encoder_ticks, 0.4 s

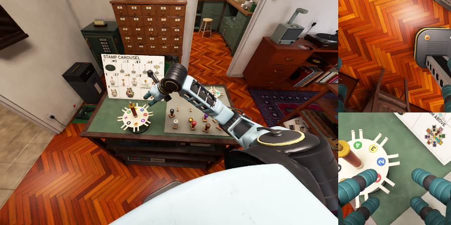R joints 33 33 -29 124 38 -94 115, 512 -134 224, 55 23 -80, 38 -93 0, 36, tips 19 -26 131, 19 26 131, -19 26 131, -19 -26 131. L joints 37 130 -21 113 -53 97 -85, 292 450 398, 0 0 -100, 0 -100 0, 112, tips 19 66 131, 19 -66 131, -19 -66 131, -19 66 131. Torso joints 750. Base. Head -26 52. Camera 120 -31 623, 55 -27 -79, -44 -90 0
2419,2426,1717,3458,2482,978,3352,36,19,-26,131,19,26,131,-19,26,131,-19,-26,131,2472,3523,1807,3335,1448,3150,1082,112,19,66,131,19,-66,131,-19,-66,131,-19,66,131,750,0,0,2048,1754,2645

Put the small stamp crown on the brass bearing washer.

2218,2598,1918,3439,2533,1144,3308,37,19,-26,131,19,27,132,-19,27,132,-19,-27,132,2471,3523,1809,3334,1447,3151,1082,112,19,66,131,19,-66,131,-19,-66,131,-19,66,131,749,0,0,2048,1755,2645
